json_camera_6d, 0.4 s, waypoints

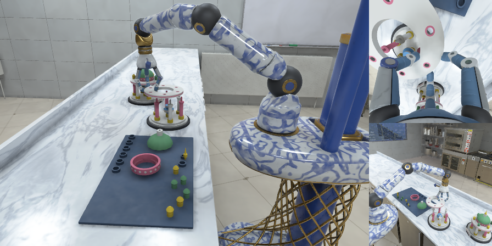R -160 -158 1120, 4 92 39, -96 -8 29, 48, tips 0 -33 146, 27 15 146, -28 15 146. Base. Camera 509, 2 -91 -41
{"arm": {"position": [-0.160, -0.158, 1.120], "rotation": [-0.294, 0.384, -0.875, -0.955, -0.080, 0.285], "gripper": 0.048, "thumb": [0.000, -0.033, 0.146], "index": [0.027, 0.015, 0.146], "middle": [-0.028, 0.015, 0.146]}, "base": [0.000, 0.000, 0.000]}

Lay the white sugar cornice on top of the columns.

{"arm": {"position": [-0.151, -0.176, 1.187], "rotation": [-0.247, 0.396, -0.885, -0.968, -0.049, 0.248], "gripper": 0.033, "thumb": [0.000, -0.007, 0.136], "index": [0.004, -0.005, 0.133], "middle": [-0.003, -0.003, 0.133]}, "base": [0.000, 0.000, 0.000]}
